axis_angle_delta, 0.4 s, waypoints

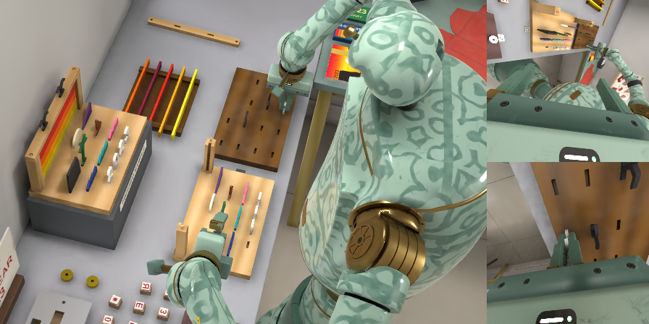R 207 -490 24, 0 0 -100, 100 -10 0, 5. L 314 140 298, -9 -77 -64, -7 -63 77, 110. Base. Camera 269 944 1628, 1 -61 -80, -99 -13 9

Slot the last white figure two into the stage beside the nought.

right position: 0.1 0.7 1.9; rotation: -0.91 -0.41 0.00 0.1; gripper: 0.0
left position: 0.0 0.0 0.0
base: 0.0 0.0 0.0
